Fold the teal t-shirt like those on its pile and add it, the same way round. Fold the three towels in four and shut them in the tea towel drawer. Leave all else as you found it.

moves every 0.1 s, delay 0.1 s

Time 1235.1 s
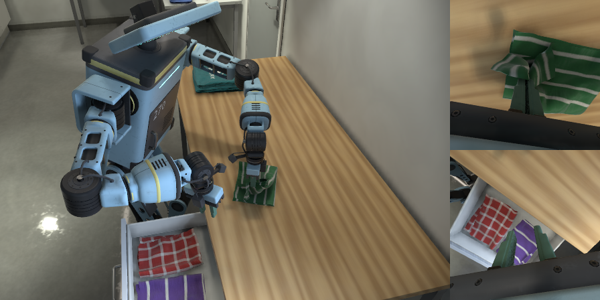C540 R488735447510599509588496452031e412675412 L529767509500600500519500598002e524683581

hold
hold
L497503499
L494505497
L492507497500500501500
L493507497
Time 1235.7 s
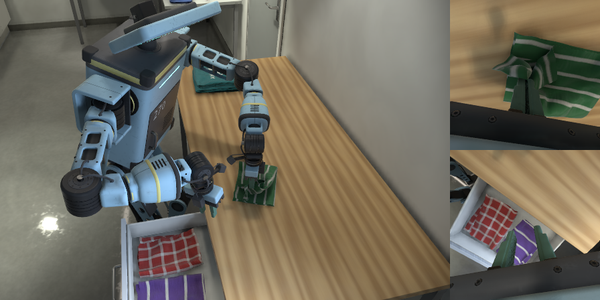C540 R488735447510599509588496452031e412675412 L527769508500600500519500598002e524684580

L494507498
L496507497
L498508497
L500509497
L502509498
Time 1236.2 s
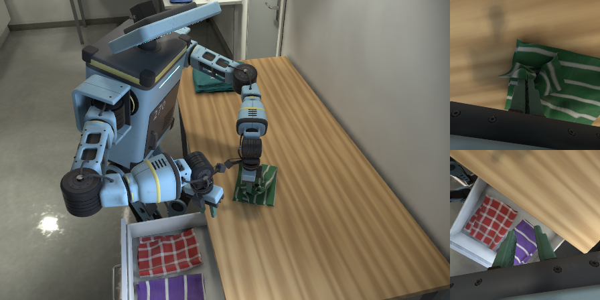C540 R488735447510599509588496452031e412675412 L525772507500600500519500598002e522687578

L503509498
L504509498
L506508498
L507507498
L507506498
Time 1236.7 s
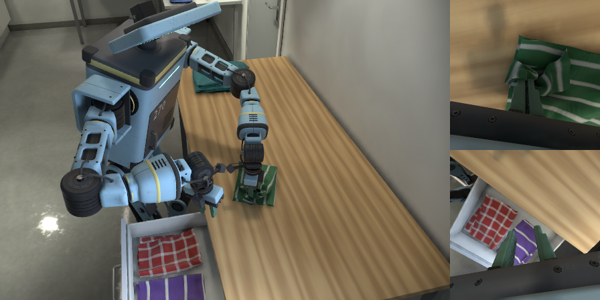C540 R488735447510599509588496452031e412675412 L527777506499600500519500598002e520690576

L507506499
L508505499
hold
L502501500
hold
